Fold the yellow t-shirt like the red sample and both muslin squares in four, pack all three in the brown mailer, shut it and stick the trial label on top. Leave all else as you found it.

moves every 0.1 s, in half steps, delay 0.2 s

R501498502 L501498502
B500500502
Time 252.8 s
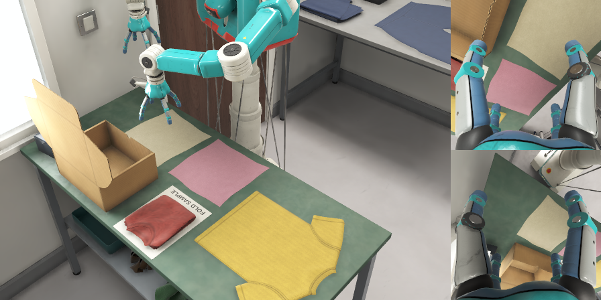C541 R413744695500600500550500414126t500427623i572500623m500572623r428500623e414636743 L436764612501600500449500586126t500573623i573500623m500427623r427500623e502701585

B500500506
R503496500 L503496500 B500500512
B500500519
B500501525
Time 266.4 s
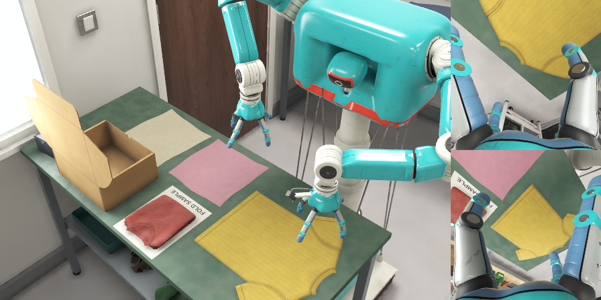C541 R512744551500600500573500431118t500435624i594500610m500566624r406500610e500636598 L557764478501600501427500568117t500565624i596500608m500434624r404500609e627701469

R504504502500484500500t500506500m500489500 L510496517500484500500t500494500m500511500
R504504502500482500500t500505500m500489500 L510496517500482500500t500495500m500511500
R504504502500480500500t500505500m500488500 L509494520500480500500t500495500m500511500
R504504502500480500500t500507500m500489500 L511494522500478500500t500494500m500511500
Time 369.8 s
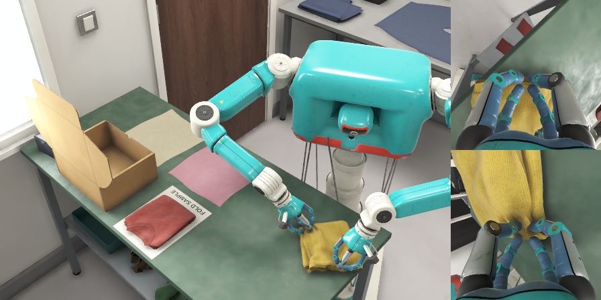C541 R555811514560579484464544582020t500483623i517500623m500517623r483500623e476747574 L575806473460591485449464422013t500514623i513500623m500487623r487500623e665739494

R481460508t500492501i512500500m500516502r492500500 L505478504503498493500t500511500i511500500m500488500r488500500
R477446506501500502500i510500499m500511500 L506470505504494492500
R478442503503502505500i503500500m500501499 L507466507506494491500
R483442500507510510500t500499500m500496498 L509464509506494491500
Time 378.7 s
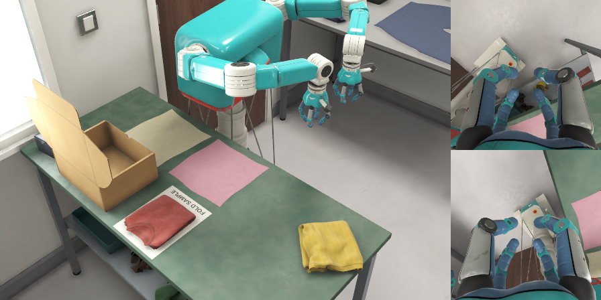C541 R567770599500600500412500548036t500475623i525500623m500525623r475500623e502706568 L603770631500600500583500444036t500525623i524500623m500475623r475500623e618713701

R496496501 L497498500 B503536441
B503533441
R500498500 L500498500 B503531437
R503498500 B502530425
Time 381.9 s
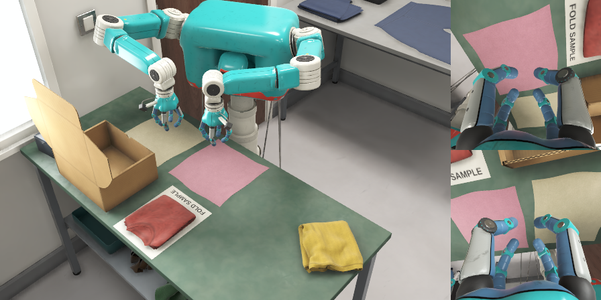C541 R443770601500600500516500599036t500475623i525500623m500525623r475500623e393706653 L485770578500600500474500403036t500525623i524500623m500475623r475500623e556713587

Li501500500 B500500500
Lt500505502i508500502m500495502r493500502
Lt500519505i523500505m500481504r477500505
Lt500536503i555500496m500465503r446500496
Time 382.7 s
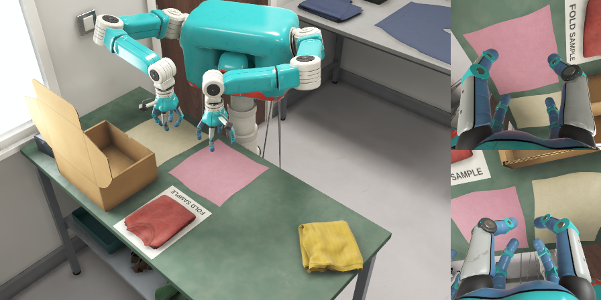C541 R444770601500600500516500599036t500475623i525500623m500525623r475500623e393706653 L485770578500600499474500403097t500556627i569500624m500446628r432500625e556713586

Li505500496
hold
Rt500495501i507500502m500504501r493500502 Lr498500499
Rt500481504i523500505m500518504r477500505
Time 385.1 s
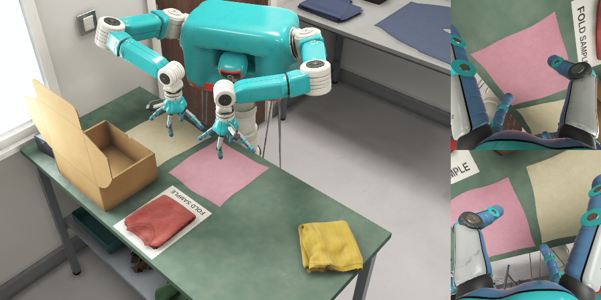C541 R450777607500600500533500594074t500453623i596500609m500540623r404500609e395708651 L494777574500600500460500408070t500547624i596500609m500463623r404500609e565717585

R516520513500514500500t500512500m500494500 L520522493500512500500t500488500m500506500
R518522512499516498500t500512500m500495500 L518522495500512500500t500487500
R517522510499516498500m500496499 L518522497500514500500t500497499m500506499
R514522510500514500500t500510497i498500502m500481493r501500501 L513524498500512500500t500488495i499500501m500519492r502500501
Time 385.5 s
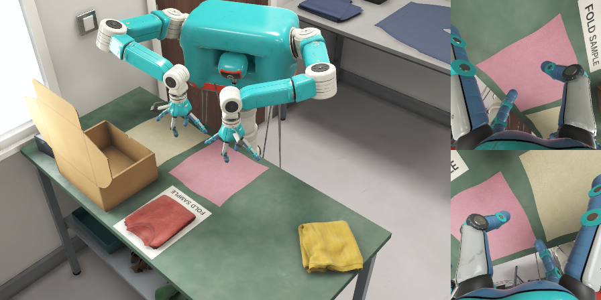C541 R454782610500600500543500590049t500464623i596500609m500527624r404500609e396709649 L499782572500600500452500412049t500535624i596500609m500473623r404500609e569720584

R513524508500512500500t500505500i501500500m500499500r499500500 L512524499498510501500t500497499i500500499m500503499r500500499
R513526505500512500500t500509497i499500501m500489496r501500501 L510526500500510500500t500489497i499500501m500511495r501500501
R513524505500510500500t500500501i501500499m500508503r499500500 L510526500500508500500t500501502i501500499m500490503r498500499
R512524504500508500500 L510526500500508500500i503500497
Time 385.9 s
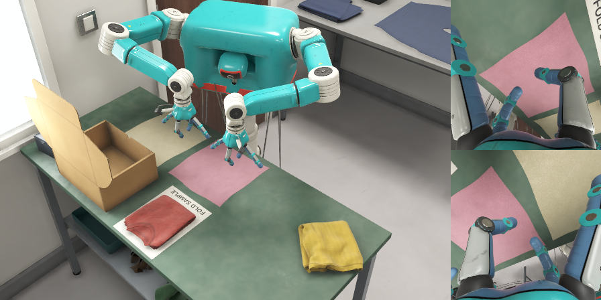C541 R457788611500600500553500585027t500476622i595500609m500516620r404500609e398712647 L502788571500600500444500417025t500524621i595500609m500485620r406500610e572723584

R512526504500508500500i503500497 L510524500500506500500i502500498
R512526504500508500500 L508524501500506500500i502500498m500495502
R513524501498508501500m500502500 L506524501498506501500r499500499
R512522499498508501500i502500498 L506524501498506501500
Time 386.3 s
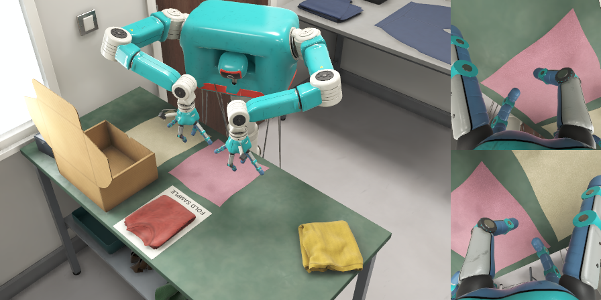C541 R460794612500600501559500581033t500476623i594500611m500523623r404500608e400715645 L504794571500600500439500420034t500524623i595500610m500477622r404500609e573726584

R511522502500508500500 L507522503500506500500
R510522500500506500500 L504522502500506500500
R509520499500506500500 L504520502500506500500
R509520499499506498500i502500498e510510493 L504518502500506500500
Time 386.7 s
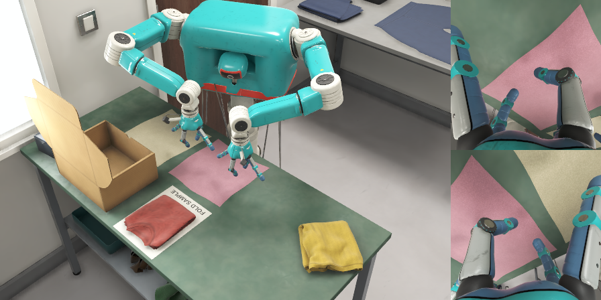C541 R462800612500600500564500577035t500476623i594500611m500524623r404500608e403719643 L505800571500600500436500423036t500525623i594500610m500475623r405500609e574729583

R507518500499506498500 L501516502500504500500
R506514498500504500500 L501516502500504500500
R506514498500504500500i502500498 L501516502500504500500
R506512498500504500500 L503512500
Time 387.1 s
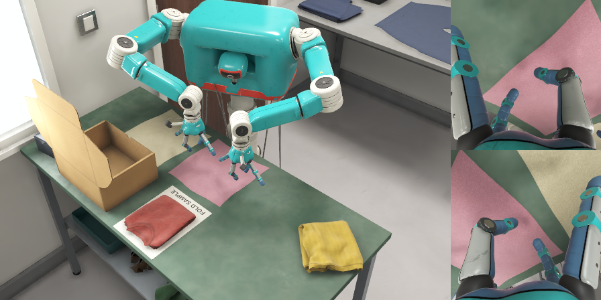C541 R464805611500600500567500574035t500476623i593500612m500525623r404500608e405721641 L506805571500600500433500426036t500525623i594500610m500475623r405500609e574732583

R504510499 L501508502500502500500
R503506500498502501500i504500496 L500504503
hold
R501496502500500500500 L501498502
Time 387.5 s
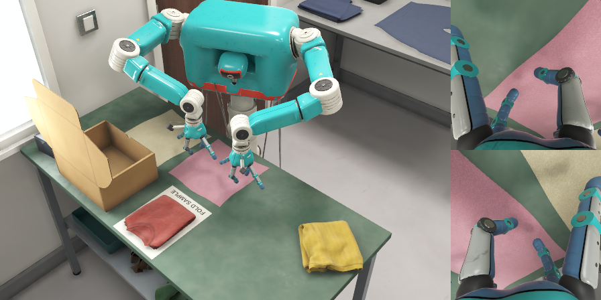C541 R465808610500600500569500573035t500476623i592500612m500525623r404500608e406724640 L506808571500600500431500427036t500525623i594500610m500475623r405500609e574734584

hold
hold
R498504501 L501502502
R498510501 L500510500
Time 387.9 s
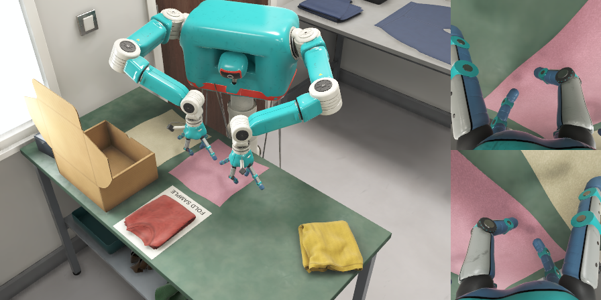C541 R465809610500600500569500572035t500476623i592500612m500525623r404500608e406724640 L506809571500600500431500428036t500525623i594500610m500475623r405500609e574734584

R500516500 L498516501
R499518498 L498518501497500500500
R499516498 L500516500
R500514500 L500514500
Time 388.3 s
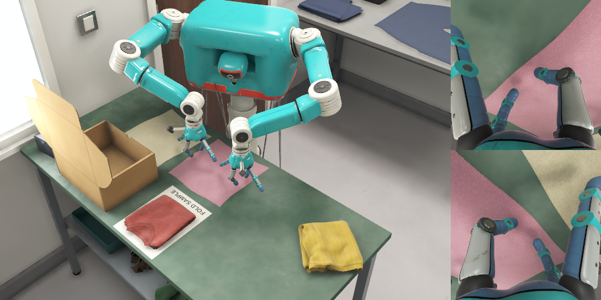C541 R465811610500600500569500572035t500476623i592500612m500525623r404500608e407726640 L506811571500600501431500428036t500525623i594500610m500475623r405500609e573736584

R501510502 L500510500
R501504502 L500508500
hold
R500504500m500501501 L501506502
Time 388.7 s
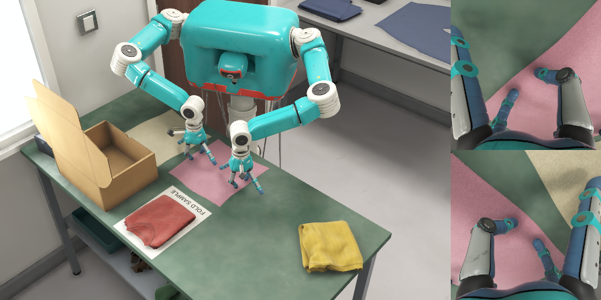C541 R465814610500600500569500572035t500476623i592500612m500524623r404500608e407728640 L505814571500600499431500428036t500525623i594500610m500475623r405500609e572737584

L501504502t500499500m500501500r499500499
Rt500499501 Lt500495498i500500499m500506498r501500500
Rm500502501 Lt500492497i497500502m500511496r503500503
Lt500492497i495500504m500511496r506500505
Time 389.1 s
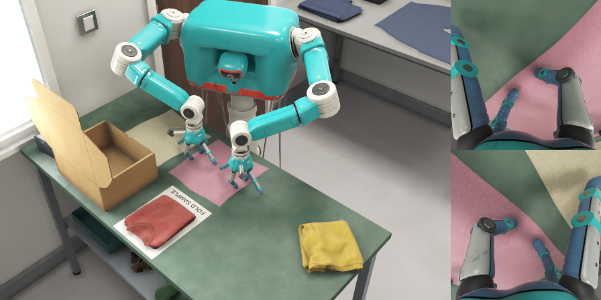C541 R465814610500600500569500572035t500476623i592500612m500524622r404500608e407728640 L505814571500600499431500428035t500525623i594500610m500476622r405500610e572737584

R500502503m500502502 Lt500496499i495500504m500506498r506500504
L501500502t500500501i497500502m500500501r505500504
L501502502t500509504i508500493m500489505r495500496
Lt500511504i508500493r492500494
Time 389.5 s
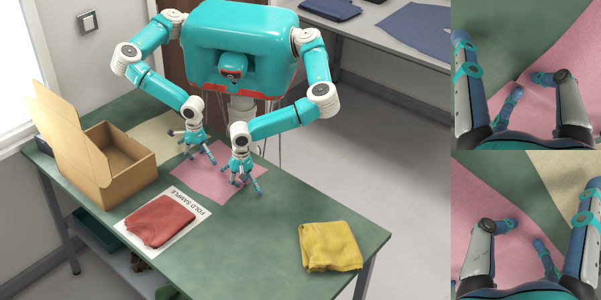C541 R465814610500600500569500572035t500476623i592500612m500524623r404500608e407728640 L505815571500600499431500428017t500516620i588500616m500486619r410500614e572738584

R500502500 L501504502t500513505i509500493r495500496
Rm500503501 Lt500512504m500490503r496500497
Rt500499500 Lm500490503r497500497
Rm500503501 Lt500510503m500490503
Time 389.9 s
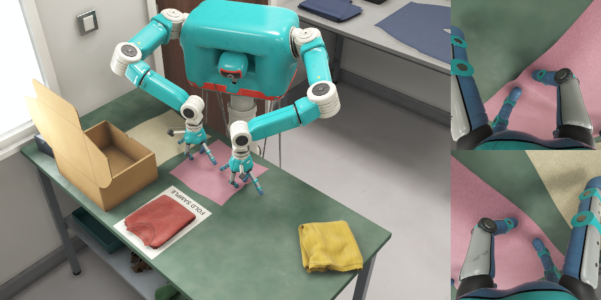C541 R465814610500600500569500572035t500475623i592500612m500524623r404500608e407728640 L505815571500600499431499428026t500521622i594500610m500481621r407500611e572738584

Lm500491503
Rt500502500m500499501 Lt500504502m500495502
Rt500505500m500496500 L501506502t500497501m500501502
Rm500495500 Lt500496501
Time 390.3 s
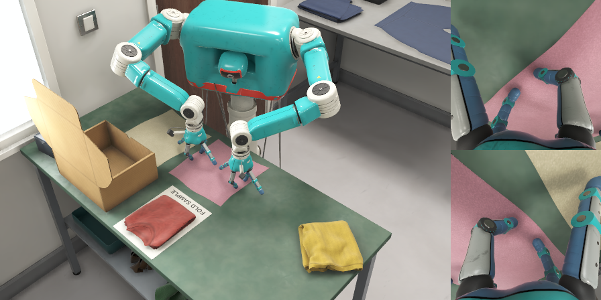C541 R465814610500600500569500572035t500475623i592500612m500524623r404500608e407728640 L505814571500600499431499428032t500524623i596500608m500478622r404500609e572737584

R498504501t500505500m500495500 L501504502t500495500m500502501
Rt500505500m500495500 Lt500494500m500504501
R500502503t500505500m500496500 Lt500494500m500504501
Rt500504500m500496500 Lt500495500m500504501
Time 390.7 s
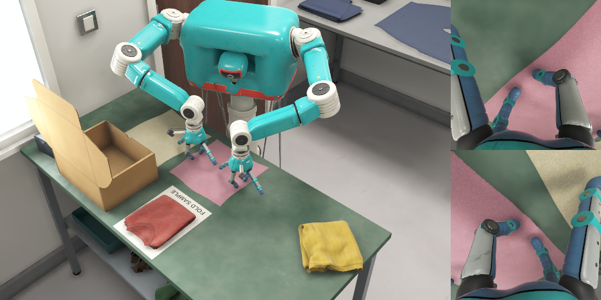C541 R465814610500600500569500572026t500480623i592500612m500520623r404500608e407728640 L505814571500600499431499428027t500520623i596500608m500480623r404500608e572737584

Rt500504500m500496500 L501504502t500495500m500504500
R501504502t500504500m500496500 Lt500495500m500504500
Rt500504501m500496501 Lt500495500m500504500
Rt500504501m500497501 Lt500496500
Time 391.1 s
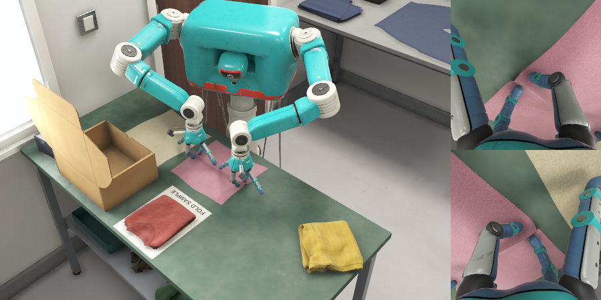C541 R465814610500600500569500572016t500486623i592500612m500515623r404500608e407728640 L505814571500600499431499428015t500514623i596500608m500485623r404500608e572737584

R500502503t500504501m500497501 Lt500496501m500503501
Rt500504500m500496500 Lt500496501m500503501
Rt500505500m500495500 Lt500496501m500503501
Rt500505500 Lt500495500m500504500
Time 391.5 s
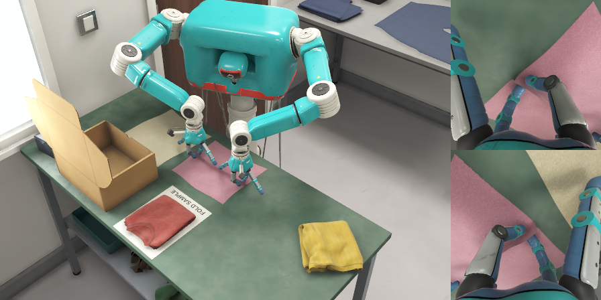C541 R465814610500600500569500572005t500491623i592500612m500510623r404500608e407728640 L505814571500600499431499428004t500507623i596500608m500489622r404500608e572737584

Rt500505500m500496500 Lm500505500
Rt500504498m500495498 Lt500496498m500505498
Rt500517489i502500498m500476484r503500503 L504506502t500483488i498500502m500524484r503500503
Rt500528477i499500500m500463466r505500504 L504504502t500472477i496500504m500537466r505500504
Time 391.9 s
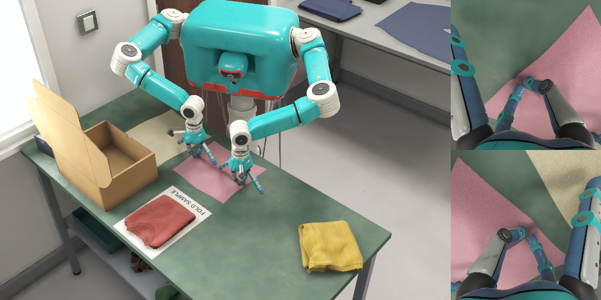C541 R465814610500600500569500572000t500495624i592500612m500508624r404500608e407728640 L505814571500600499431499428000t500504624i596500608m500491624r404500608e572737584

R500502503t500533470i497500502m500458455r505500504 Lt500467469i494500505m500541455r505500504
Rt500532470i496500503r505500504 L501504502t500467470i494500505m500541456r505500504
R500502503i497500502r505500504 Li495500504m500541457r505500504
R501504502r505500504 Li495500504
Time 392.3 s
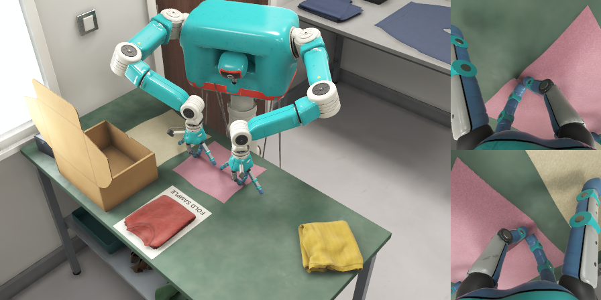C541 R465814610500600500569500572000t500496624i589500615m500507623r408500612e407728640 L505814571500600499431499428000t500504624i593500611m500492623r407500611e572737584

Rt500531471 Li495500504r505500504
Ri501500499r505500504 Lr505500504
Rr505500504 Lr505500504
hold
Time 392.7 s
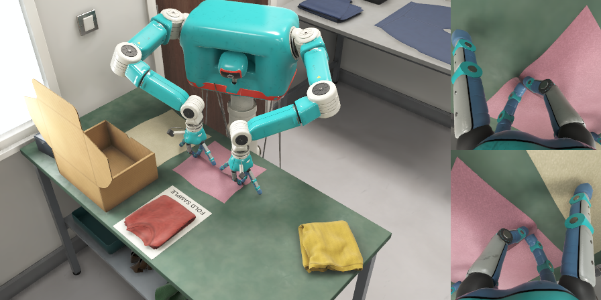C541 R465814610500600499569500572000t500496623i583500619m500506623r409500613e407728640 L505814571500600499431499428000t500504624i587500616m500492623r408500612e572737584

Ri503500498r507500505 Lr505500504
Lr506500504
Lr507500505
R500502503
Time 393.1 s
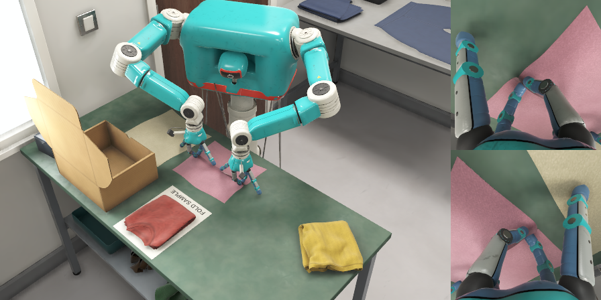C541 R465814610500600499569500572000t500496623i581500620m500506623r410500614e407728640 L505814571500600500431499428000t500504624i585500617m500492623r409500613e572737584

Rr502500501 Lr505500503
Rr502500501
Rr502500501 L503504500500502500500
Rr503500502 Lr503500502
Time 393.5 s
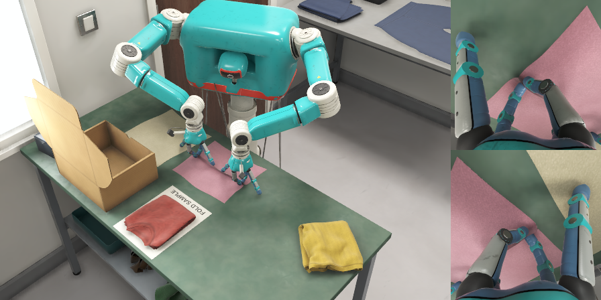C541 R465814610500600500569500572000t500496623i582500620m500506623r416500618e407728640 L505814571500600499431499428000t500504624i585500617m500492623r415500618e572737584

Rr503500502 Lr504500502
hold
Rr501500500 Lr501500501
R500496503r499500499 L502498499r502500501
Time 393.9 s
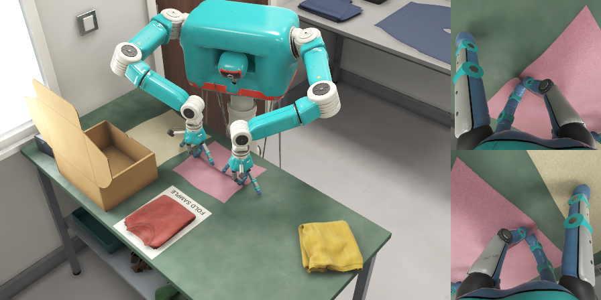C541 R465814610500600500569500572000t500496623i582500620m500506623r418500620e407728640 L505814571499600499430499428000t500504624i585500617m500492623r419500620e573737584

R498488504r499500499 L502490499r501500500
R498478501r502500501 L502480499r498500499
R498472501 L502470499500498500500r500500499
R498468501 L502466499r501500500
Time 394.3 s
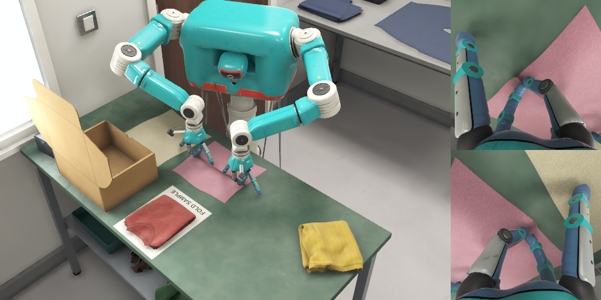C541 R465813610500600500569500572000t500496623i582500619m500506623r419500620e407727640 L505814571500600500430500428000t500504624i585500617m500493623r422500621e573737584

R498464501r502500501 L499464498r500500499
R498462501 L499462498r502500501
R497460500 L499460498502500499500r503500501
R496458498 L498456497
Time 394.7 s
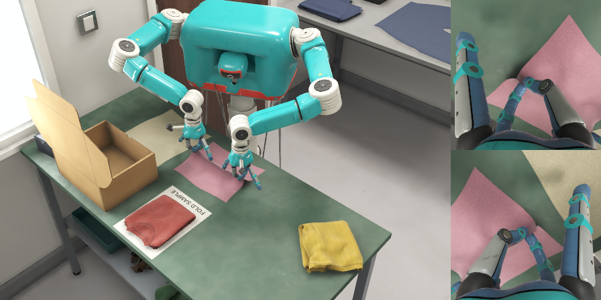C541 R464807610500600500569500572000t500496623i582500619m500506623r421500621e406723641 L505807570500600500431500428000t500504624i585500617m500493623r421500620e573734584

R495456496r501500500 L495454493r503500501
R491454494 L494454492
R489454491r502500500 L491456491
R489456491r502500501 L489454488
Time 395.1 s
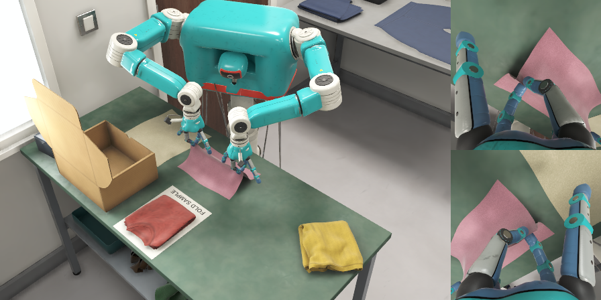C541 R464798609500600500569500572000t500496623i582500619m500506623r422500621e404718642 L504798569500600501431500428000t500504624i585500617m500493623r424500621e573729583

R488458489 L489456488499500498500
R488460489 L489460488
R488462489 L489464488
R486466488 L488466486
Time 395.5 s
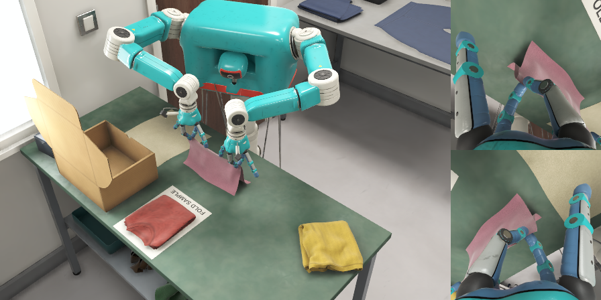C541 R461789606500600500569500572000t500496623i582500619m500506623r424500621e402713644 L502789567500600501431501428000t500504624i585500617m500493623r424500622e571725584

R485470486 L487468485
R485472486 L487472485
R486476488 L488476486
R489480491 L490480490
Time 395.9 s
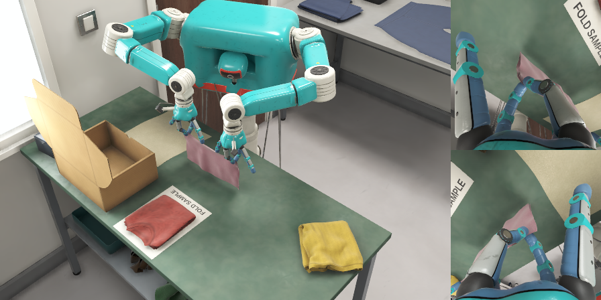C541 R458782603500600500569500572000t500496623i583500619m500506623r424500622e401710645 L499782564500600501431501428000t500504624i585500617m500493623r425500622e568722584

R490484492 L491484491
R492490496 L494490495
hold
hold
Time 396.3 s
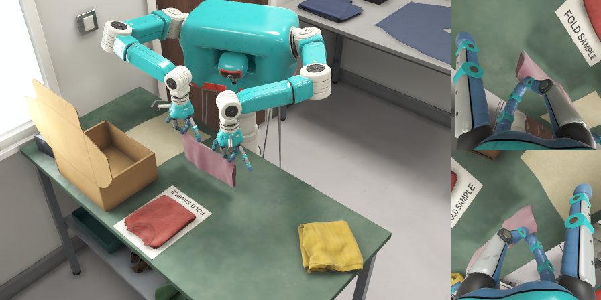C541 R456778600500600500569500572000t500496623i583500619m500506623r424500622e401709646 L496778561500600501431501428000t500504624i585500617m500493623r425500622e564720584

hold
hold
hold
hold
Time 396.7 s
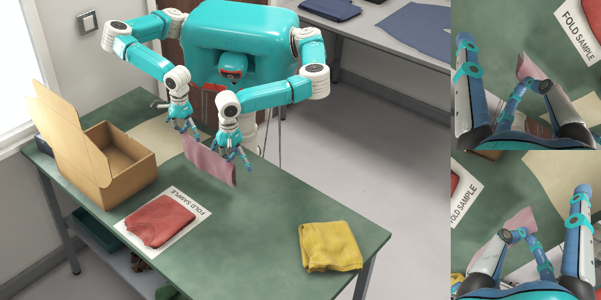C541 R455777600500600500569500572000t500496623i583500619m500506623r424500622e401709646 L496777561500600501431501428000t500504624i585500617m500493623r425500622e564720584

hold
hold
hold
hold
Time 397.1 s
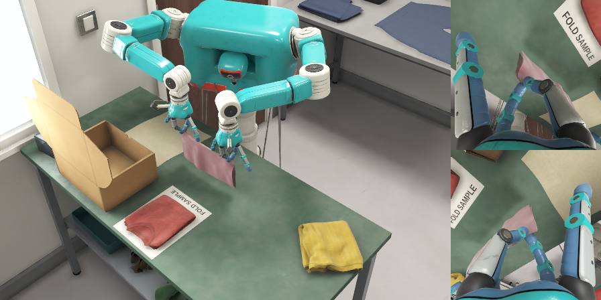C541 R455777600500600500569500572000t500496623i583500619m500506623r424500622e401709646 L496777561500600501431501428000t500504624i585500617m500493623r425500622e564720584

hold
hold
R502506503 L504504502498500501500
R503514505500502503500 L505512504
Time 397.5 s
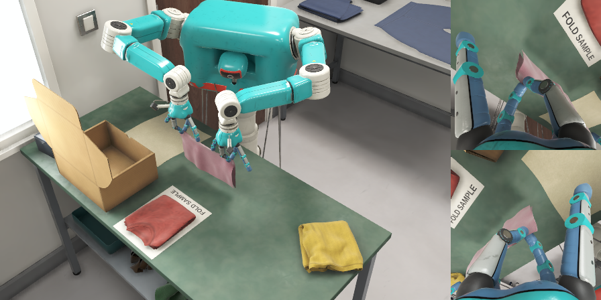C541 R455777600500600500569500572000t500496623i583500619m500506623r424500622e401709646 L496777561500600501431501428000t500504624i585500617m500493623r425500622e564720584

R507518507 L505518507497500502500
R507520507497500502500 L506520508
R509524509497500502500 L510522510497500502500
R511524512498500504500 L510522510495500503500
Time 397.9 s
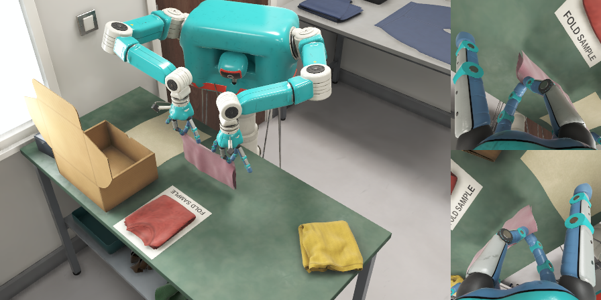C541 R456780601499600500570501572000t500496623i583500619m500506623r424500622e401710646 L496780561499600499431499428000t500504624i585500617m500493623r425500622e565721584

R512524514496500505500 L512522514495500503500
R514522517495500503500 L514524517496500505500
R517522520495500503500 L517524520495500506500
R519522521495500506500 L519522521495500506500
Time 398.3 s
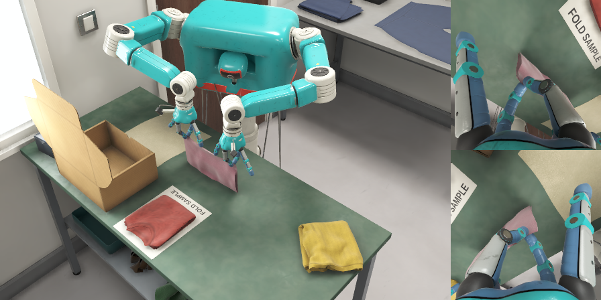C541 R458785602497600497569504572000t500496623i583500619m500506623r424500622e403711644 L498785563497600496431496428000t500504624i585500617m500493623r425500622e569723584

R522522521495500506500 L521522522495500506500
R522524524495500506500 L522522524493500505500
R523524525493500505500e522500489 L522524524493500505500
R523524525493500505500 L523526525495500506500
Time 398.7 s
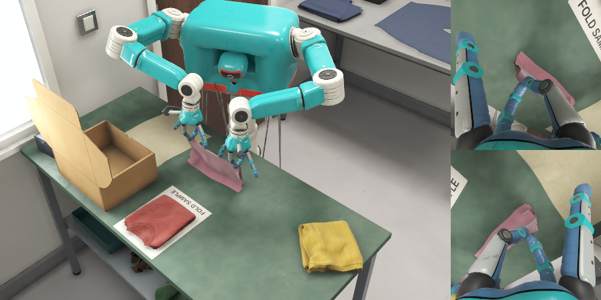C541 R462791606493600494569510572000t500496623i583500619m500506623r424500622e405713642 L502791568493599492431490428000t500504624i585500617m500493623r425500622e576725584

R524524524495500506500 L524524524496500505500
R523526525496500505500 L524524524496500505500e525504504
R523526525495500503500 L523524525493500505500
R524524527495500503500 L523524525493500505500
